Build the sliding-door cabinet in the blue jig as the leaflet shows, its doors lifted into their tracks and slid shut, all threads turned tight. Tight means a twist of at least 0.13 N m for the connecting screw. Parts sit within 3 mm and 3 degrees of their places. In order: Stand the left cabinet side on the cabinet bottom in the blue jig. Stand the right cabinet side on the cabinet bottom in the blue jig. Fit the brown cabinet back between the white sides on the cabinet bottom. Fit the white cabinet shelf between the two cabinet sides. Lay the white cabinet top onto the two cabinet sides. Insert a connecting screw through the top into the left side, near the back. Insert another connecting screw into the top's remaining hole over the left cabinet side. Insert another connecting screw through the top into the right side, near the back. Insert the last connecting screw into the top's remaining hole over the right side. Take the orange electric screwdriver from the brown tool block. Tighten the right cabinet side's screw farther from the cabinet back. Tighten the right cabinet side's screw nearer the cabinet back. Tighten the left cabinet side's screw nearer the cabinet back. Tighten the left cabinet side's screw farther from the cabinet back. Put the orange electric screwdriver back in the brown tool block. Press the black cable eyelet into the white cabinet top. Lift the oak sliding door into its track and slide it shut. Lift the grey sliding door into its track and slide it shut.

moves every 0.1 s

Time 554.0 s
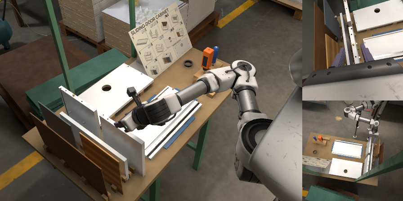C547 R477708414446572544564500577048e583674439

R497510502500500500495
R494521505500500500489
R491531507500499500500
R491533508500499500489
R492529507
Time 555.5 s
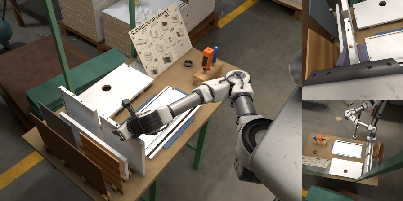C547 R471727419445572543562500578022e582685438

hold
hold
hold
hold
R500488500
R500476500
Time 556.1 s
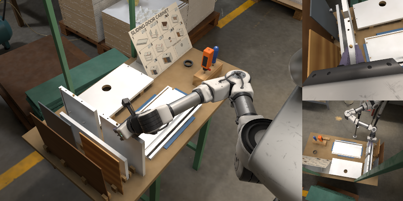C547 R471724419446572543562500578016e582684438

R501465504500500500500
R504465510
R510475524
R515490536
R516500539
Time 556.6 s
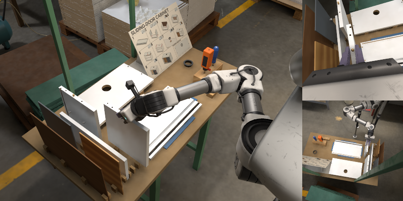C547 R475713430445572542562502578016e590678438

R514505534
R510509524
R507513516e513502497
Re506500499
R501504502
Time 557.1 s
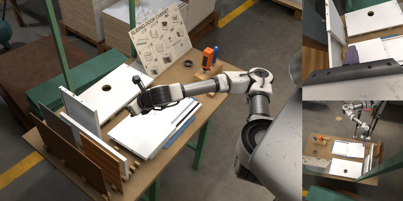C547 R479717439446572543562500578000e599680436

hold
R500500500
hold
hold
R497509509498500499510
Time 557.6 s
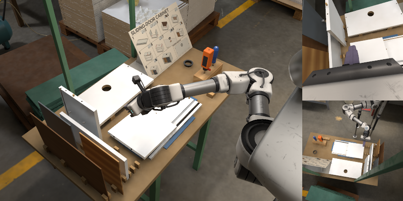C547 R479717439446572543562500578000e599680436

R494518518496500497522
R491527526494500496500
R490532530494500495535
R489535532493500495500
R489535533493499495524
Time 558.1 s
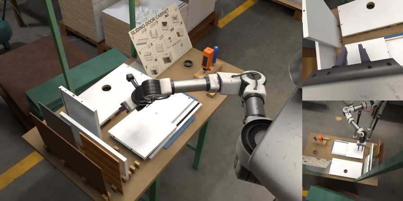C547 R475733454452580535562504578042e595684437

R489534533493499494500
R489534533494500494510
R489535530494500495500
R490536526495500496500
R490537520497500498500
